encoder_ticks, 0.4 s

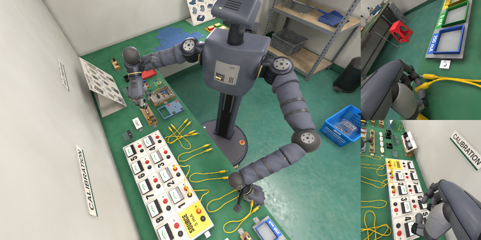R joints 62 59 -25 117 86 -94 30, 469 -246 371, -8 19 -98, 93 37 0, 12, tips 18 28 106, 17 66 108, 6 43 74, -10 41 66, -21 39 60. L joints 74 37 -103 76 61 -96 148, 549 344 11, 0 0 -100, 21 -98 0, 0, tips 19 -37 105, 19 -56 107, 6 -45 63, -10 -43 56, -22 -42 51. Torso joints 717. Base. Camera 837 203 975, -47 -36 -81, -50 86 -9
2750,2722,1764,3381,3030,978,2392,12,18,28,106,17,66,108,6,43,74,-10,41,66,-21,39,60,2891,2472,878,2911,2745,953,3729,0,19,-37,105,19,-56,107,6,-45,63,-10,-43,56,-22,-42,51,717,0,0,2048

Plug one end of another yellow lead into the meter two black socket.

2748,2723,1765,3382,3030,980,2391,12,18,27,106,18,67,107,6,44,75,-10,41,66,-21,39,59,2984,2547,885,3072,2727,889,3698,0,21,-55,94,23,-38,94,6,-45,62,-11,-43,55,-22,-42,51,718,0,0,2048
